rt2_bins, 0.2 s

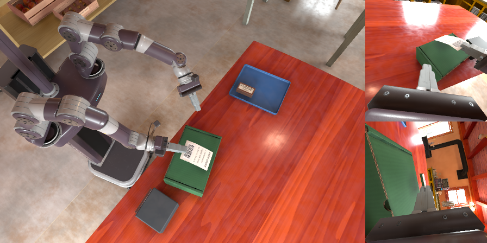R 644 -32 158, 96 23 -14, 14 1 99, 0. L 631 164 176, 62 -53 -58, -65 -76 0, 0. Base. Camera 790 -323 1122, -19 38 -90, 92 38 -3

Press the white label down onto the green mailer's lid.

0 124 129 122 128 128 128 255 138 111 127 127 128 123 255 128 128 128
